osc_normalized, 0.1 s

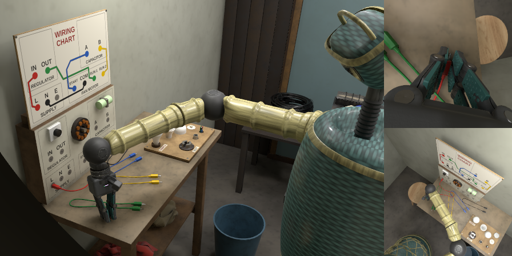R 727 206 25, -19 8 -98, 37 93 0, 12. Camera 15 937 907, 43 -77 -48, -86 -51 5

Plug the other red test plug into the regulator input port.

[0.007, 0.003, 0.066, 0.001, 0.001, -0.069, 0.80]
